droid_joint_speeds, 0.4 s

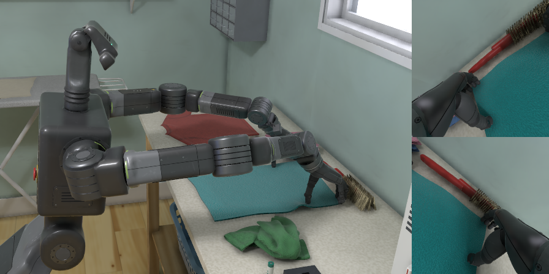R joints 107 15 -118 53 -94 47 -132, 730 -127 877, 1 0 -100, 100 -1 1, 84, tips 16 0 124, 20 99 122, 5 98 123, -12 91 122, -28 88 109. L joints 93 17 -86 56 60 -61 44, 725 117 876, 2 0 -100, -100 0 -2, 83, tips 14 0 123, 20 -99 122, 5 -99 122, -12 -92 122, -28 -93 108. Torso joints 214. Base. Camera -1 -1268 1638, 27 87 -40, 96 -28 3

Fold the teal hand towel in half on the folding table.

[0.00, 0.00, 0.00, 0.00, 0.00, 0.00, 0.00, 0.28, -0.001, 0.036, 0.003, 0.001, -0.031, 0.007, 0.000, -0.017, 0.005, 0.000, -0.013, 0.000, 0.002, -0.012, 0.004, 0.00, 0.00, 0.00, 0.00, 0.00, 0.00, 0.00, 0.21, 0.001, -0.018, 0.003, 0.002, 0.031, 0.009, -0.001, 0.015, 0.008, 0.000, 0.009, 0.000, 0.001, 0.007, 0.002, 0.000, 0.000, 0.000, 0.000]
